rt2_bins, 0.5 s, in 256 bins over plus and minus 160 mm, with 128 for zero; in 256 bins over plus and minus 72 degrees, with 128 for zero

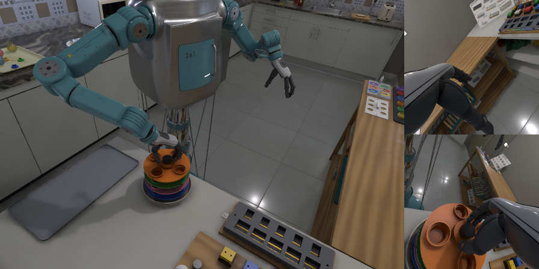R 310 -310 999, 0 -1 -100, 36 93 -1, 44, tips 15 17 124, 24 76 125, 6 76 125. L 360 282 1113, 0 0 -100, -100 0 0, 96, tips 15 12 123, 21 -106 124, 4 -106 125. Base. Camera 842 -706 1632, -54 58 -61, 69 72 8

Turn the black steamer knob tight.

0 128 128 129 129 128 217 173 129 133 128 128 123 128 128 123 128 128 128 128 128 128 128 0 128 128 128 128 128 128 128 128 128 128 128 128
